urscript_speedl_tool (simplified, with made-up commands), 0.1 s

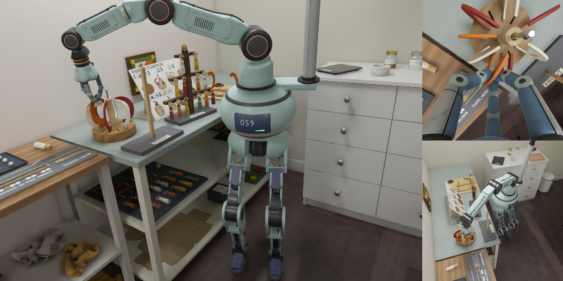R -515 328 1273, 3 98 18, 90 5 -44, 1, tips 0 -10 147, 6 5 146, -6 5 146. Base. Camera 1283, -3 40 92, 100 7 0

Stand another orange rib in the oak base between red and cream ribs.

speedl(in_tool([-0.003, 0.001, 0.016, 0.00, 0.00, 0.00]), a=5)
rq_move(238)
set_thumb([0.000, 0.000, 0.000])
set_index([0.000, 0.000, 0.000])
set_middle([0.000, 0.000, 0.000])
set_base([0.000, 0.000, 0.00])
